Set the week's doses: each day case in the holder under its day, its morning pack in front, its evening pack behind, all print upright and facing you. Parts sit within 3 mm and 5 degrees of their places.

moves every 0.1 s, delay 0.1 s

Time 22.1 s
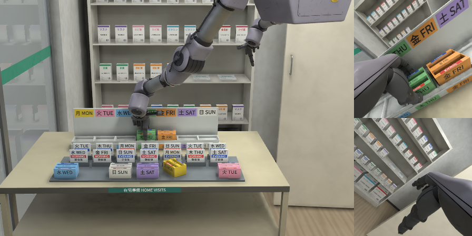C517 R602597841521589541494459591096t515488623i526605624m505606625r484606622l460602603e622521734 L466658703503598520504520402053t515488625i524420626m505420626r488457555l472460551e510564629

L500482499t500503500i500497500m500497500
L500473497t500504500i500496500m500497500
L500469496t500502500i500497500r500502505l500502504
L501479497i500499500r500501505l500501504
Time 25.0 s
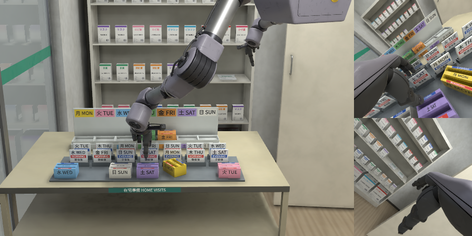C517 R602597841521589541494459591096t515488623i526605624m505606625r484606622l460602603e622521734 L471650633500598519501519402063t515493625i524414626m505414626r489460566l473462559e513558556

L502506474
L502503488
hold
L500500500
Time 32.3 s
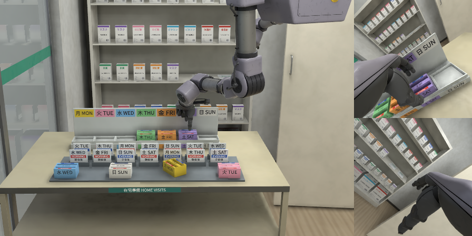C517 R602597841521589541494459591096t515488623i526605624m505606625r484606622l460602603e622521734 L514645697502598520504520402064t515492624i524413626m505413625r489460566l473463559e559578603

L523502453499501500500
L522502454
L522503453500501500500
L522504452
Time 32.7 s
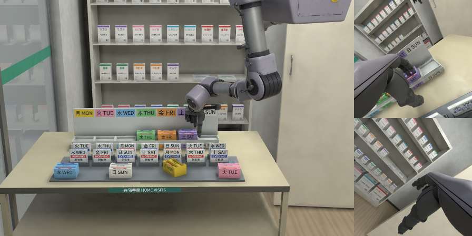C517 R602597841521589541494459591096t515488623i526605624m505606625r484606622l460602603e622521734 L524645677501598519503519402064t515493624i524413626m505413625r489460566l473463559e569575586

L521505454500501501500
L521505455
L522506453
L523507452500501500500
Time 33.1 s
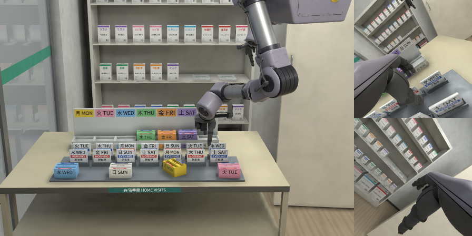C517 R602597841521589541494459591096t515488623i526605624m505606625r484606622l460602603e622521734 L532647660500598519502519402064t515493624i524413626m505413625r489460566l473463559e577568568

L522508454
L521509454
L521509456
L518508462
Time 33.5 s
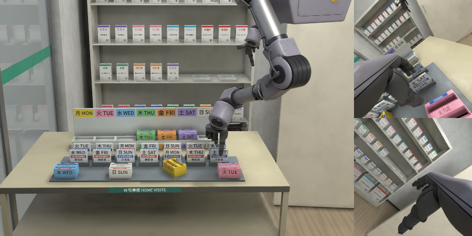C517 R602597841521589541494459591096t515488623i526605624m505606625r484606622l460602603e622521734 L541649639500598519501519402064t515493624i524413626m505413625r489460566l473463559e580559553

L514506472499501500500
L507504483
L503502493500500500500
hold
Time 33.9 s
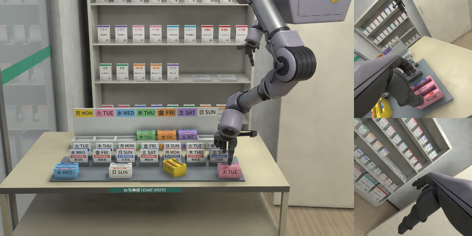C517 R602597841521589541494459591096t515488623i526605624m505606625r484606622l460602603e622521734 L548653624500598519500519402064t515493624i524413626m505413625r489460566l473463559e580552546

hold
hold
L500511501t500496500i500503500m500504500
L500522501t500494500i500504500m500505500
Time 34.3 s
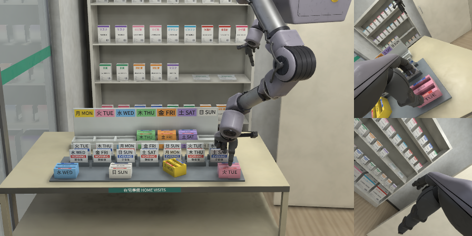C517 R602597841521589541494459591096t515488623i526605624m505606625r484606622l460602603e622521734 L548653624500598519501519402064t515493624i524413626m505413625r489460566l473463559e579552545

L499525501i500504500m500505500
L499522500t500495500i500504500m500505500
L500514499t500501500i500505500m500505500
Lm500501500
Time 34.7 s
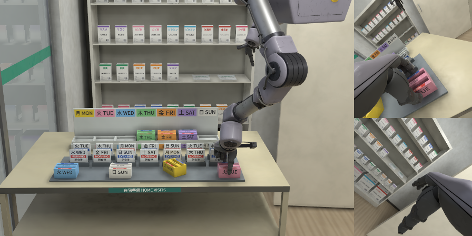C517 R602597841521589541494459591096t515488623i526605624m505606625r484606622l460602603e622521734 L548663624500598519501519402053t515487624i524418626m505419626r489460566l473463559e575557549

Li500501500
Lt501495500i500501500m500502499
L500501500t501490500i500503500m500505499r500500498l500500498
L499499500t501487499i500505499m500506499r500500497
L494491502i500506499m500506499l500500497
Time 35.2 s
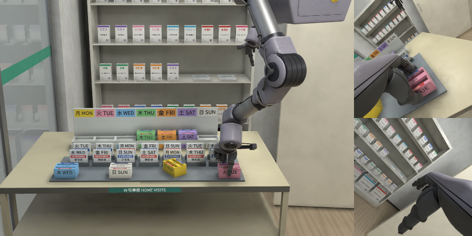C517 R602597841521589541494459591096t515488623i526605624m505606625r484606622l460602603e622521734 L548664624500598519501519402052t515488624i523420626m505420625r489460566l473463559e575558549

L486482504t500488499i500507499m500507499r500500497
L470477507500499500500r500500497l500500498
L456477509500497500500l500500498
L449478511500496500500r500499497l500500498
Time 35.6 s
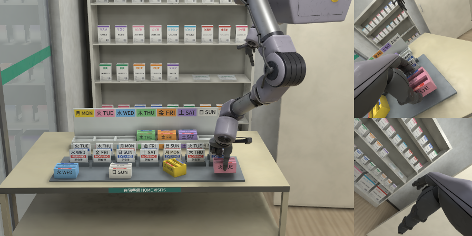C517 R602597841521589541493459591096t515488623i526605624m505606625r484606622l460602603e622521734 L542658625500598519501519402050t515487625i523421625m505421625r489460561l473462556e572557547

L450480511500495500500
L449482512500494501500i500505500r500499497l500499498
L448483513501493501500
L448485514500493500500
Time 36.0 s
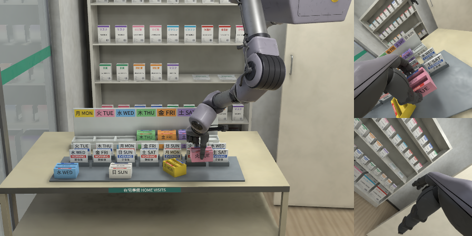C517 R602597841521589541494459591096t515488623i526605624m505606625r484606622l460602603e622521734 L519649630499598519508519402050t514487625i523421625m505421625r488459558l473462553e557558544

L448488515500493500500t501488499r500499499l500499499
L448490517500493501500
L449493518500494501500
L449495519500494501500r500499499l500499499
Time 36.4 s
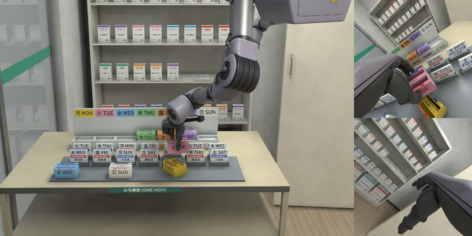C517 R602597841521589541494459591096t515488623i526605624m505606625r484606622l460602603e622521734 L497643637497598519518519403050t514487625i523421626m505421625r488458556l472461552e541560547

L449496520500494501500
L449498521500495500500
L453499520500496500500
L462499516500497501500
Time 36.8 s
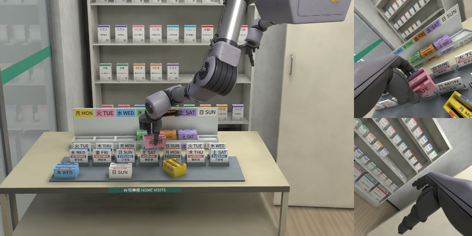C517 R602597841521589541494459591096t515488623i526605624m505606625r484606622l460602603e622521734 L475642646496598519526519405050t514487625i523421626m505421625r488457555l472460551e527564556

L474499510500498501500
L487500505
L496500502
L501500500
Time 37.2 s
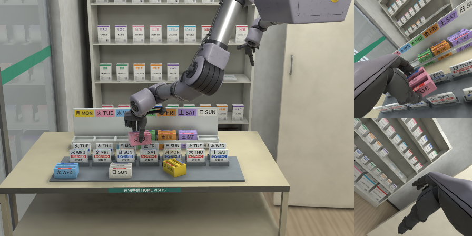C517 R602597841521589541494459591096t515488623i526605624m505606625r484606622l460602603e622521734 L462641651495598519529519406050t514487625i523421626m505421625r488457555l472460551e519565564

hold
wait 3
L501500500t502487498
hold
hold
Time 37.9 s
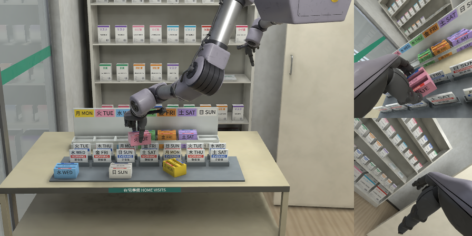C517 R602597841521589541494459591096t515488623i526605624m505606625r484606622l460602603e622521734 L463641651495598519529519406050t515487625i523421626m505421625r488457555l472460551e520565563

hold
B502503498
B507511492
B515522483
